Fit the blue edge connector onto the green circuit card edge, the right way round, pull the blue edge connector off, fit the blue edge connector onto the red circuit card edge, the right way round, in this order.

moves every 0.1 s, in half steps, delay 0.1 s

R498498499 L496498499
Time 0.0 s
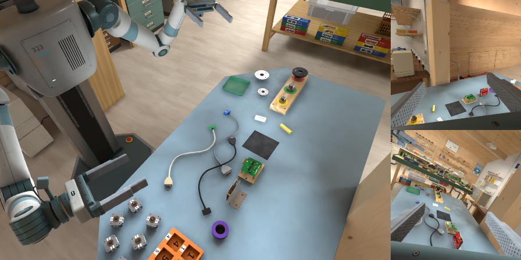C551 R455652342581507558557467425128e344695344 L519631496545507411412484454128e443697566

Le508506488
Le519514468
Le530520450
Le535522439
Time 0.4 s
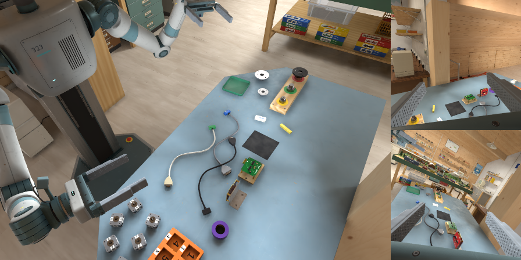C551 R455652342581507558557467425128e344695344 L519631496545507411412484454128e445699562

R496498501 Le539520434
R496498501 Le541518432
R497500503500500500460 L498500499504500501460e539510447
R509508511498500506460 L502508492512502508460e530486496
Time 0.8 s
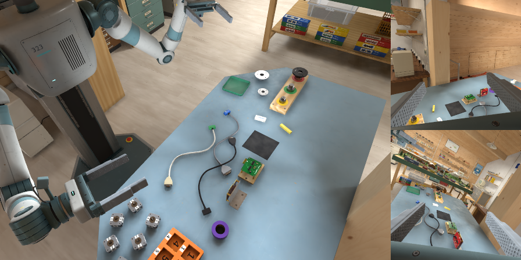C551 R455652342581507558557467425126e344695344 L519631496545507411412484454128e450702552

R523520521494502513460 L505522481527504516460
R542536536492502521460 L511542466544506529460
R556550546491502526460 L515562452560508537462
R566562553490502530474 L523582438571508544500
